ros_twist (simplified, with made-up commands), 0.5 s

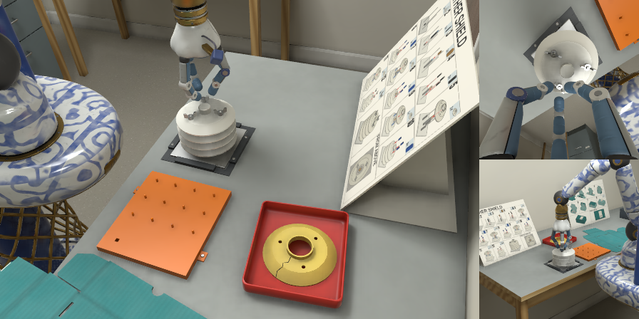R 384 178 116, 0 0 -100, -94 -33 0, 21, tips 0 -19 147, 15 9 147, -16 9 147. Base. Camera 729 -473 614, -28 67 -69, 94 34 -6

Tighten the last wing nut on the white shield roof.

twist: {linear: {x: 0.000, y: 0.000, z: -0.016}, angular: {x: 0.00, y: 0.00, z: 0.16}}
gripper: {position: 0.019}
thumb: {thumb_x: 0.000, thumb_y: 0.005, thumb_z: 0.000}
index: {index_x: -0.002, index_y: -0.001, index_z: 0.001}
middle: {middle_x: 0.004, middle_y: -0.001, middle_z: 0.000}
cmd_vel: {linear: {x: 0.000, y: 0.000}, angular: {z: 0.000}}
